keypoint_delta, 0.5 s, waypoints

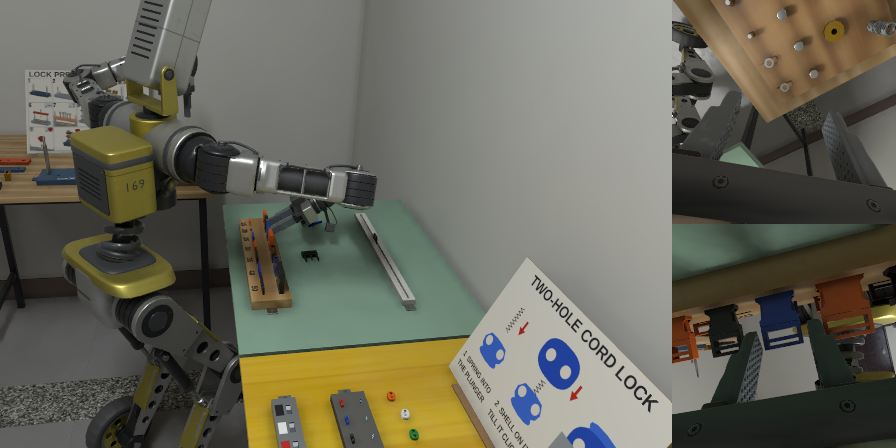R -121 725 1400, -85 50 -18, 21 0 -98, 40. L -466 567 1810, 0 100 0, 53 0 85, 70. Base. Camera 790, 3 45 89, 100 -7 0

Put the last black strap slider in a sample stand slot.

R512482503503501496500501505 L500500500 B500500500
